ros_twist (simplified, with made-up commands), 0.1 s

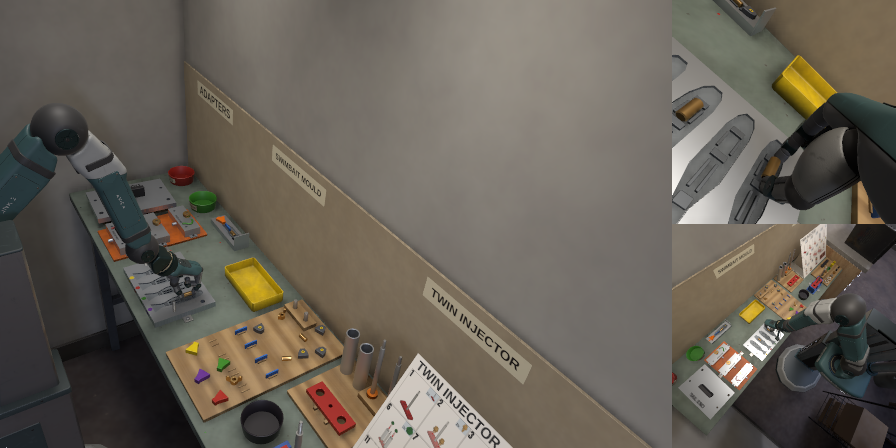R 95 -479 36, 2 0 -100, 1 -100 0, 10, tips 15 29 124, 15 63 126, 6 45 63. Base. Camera -973 -79 1069, 63 -53 -57, -57 -81 12

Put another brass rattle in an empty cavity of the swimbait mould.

twist: {linear: {x: 0.001, y: 0.000, z: -0.007}, angular: {x: 0.00, y: 0.00, z: 0.00}}
gripper: {position: 0.000}
thumb: {thumb_x: -0.010, thumb_y: 0.004, thumb_z: -0.001}
index: {index_x: 0.000, index_y: 0.000, index_z: 0.000}
middle: {middle_x: 0.000, middle_y: 0.000, middle_z: 0.000}
cmd_vel: {linear: {x: 0.000, y: 0.000}, angular: {z: 0.00}}
